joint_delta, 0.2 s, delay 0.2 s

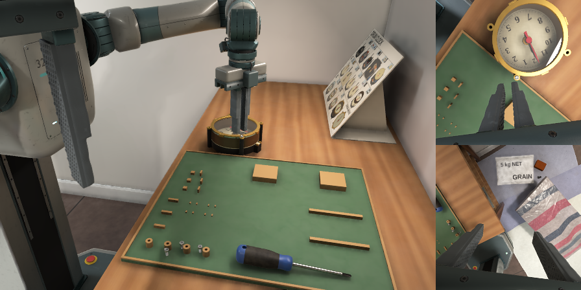R joints 150 71 -116 105 -63 115 -109, 427 -486 348, 0 0 -100, -58 -81 0, 92. L joints 97 40 -90 121 -83 91 -140, 505 161 108, -1 -1 -100, 66 76 -1, 13. Torso joints 619. Base. Camera 626 -665 508, -19 86 -48, 98 21 0

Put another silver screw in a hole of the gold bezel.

R501499501498501502500500 L533343487473526473992500 T498 B500500500
